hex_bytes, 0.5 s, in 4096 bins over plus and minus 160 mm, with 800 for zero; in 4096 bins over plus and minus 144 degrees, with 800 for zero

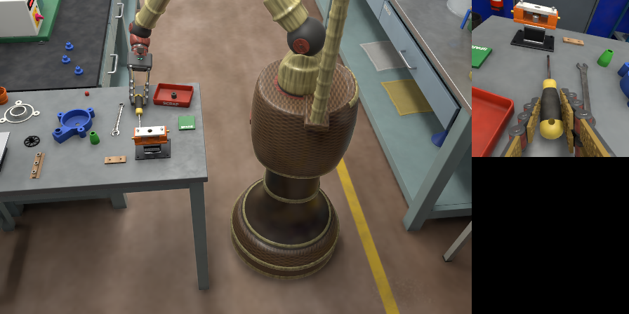R -342 1095 1283, 3 55 -83, -96 -21 -17, 31. Base. Camera 1974, 1 74 67, 100 -2 0

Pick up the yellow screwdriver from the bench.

BA1A6D6078377D06E0FFF800800800
